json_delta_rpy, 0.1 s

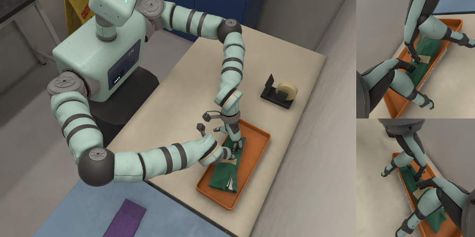R 567 -84 50, -37 11 -92, 80 54 -26, 81, tips 10 -25 96, 18 94 102, 3 97 104. L 572 -12 44, -28 1 -96, -93 26 27, 81, tips 13 10 103, 18 -90 104, 3 -89 105. Base. Camera 654 -457 883, -28 44 -85, 85 52 -1

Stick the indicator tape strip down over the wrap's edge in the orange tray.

{"right": {"position": {"x": 0.0, "y": -0.5, "z": -1.5}}}
